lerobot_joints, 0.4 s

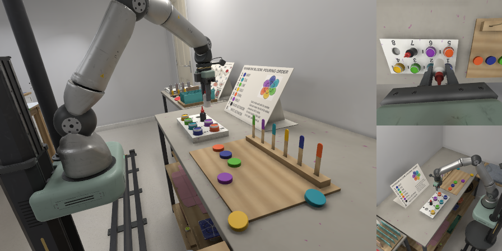R joints 2 31 33 92 -18 63 32, 542 202 175, 0 0 -100, 7 -100 0, 30. Torso joints 493. Base. Camera 208 -686 383, 24 91 -33, 95 -29 -11
{"j1.pos": 1.8, "j2.pos": 31.1, "j3.pos": 33.1, "j4.pos": 91.7, "j5.pos": -18.5, "j6.pos": 62.9, "j7.pos": 32.2, "grip.pos": 28, "t1.pos": 492.8, "forward.pos": 0.0, "left.pos": 0.0, "turn_left.pos": 0.0}

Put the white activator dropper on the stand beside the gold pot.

{"j1.pos": -11.0, "j2.pos": 38.3, "j3.pos": 31.7, "j4.pos": 78.4, "j5.pos": -20.3, "j6.pos": 69.0, "j7.pos": 40.4, "grip.pos": 22, "t1.pos": 492.8, "forward.pos": 0.0, "left.pos": 0.1, "turn_left.pos": 0.0}
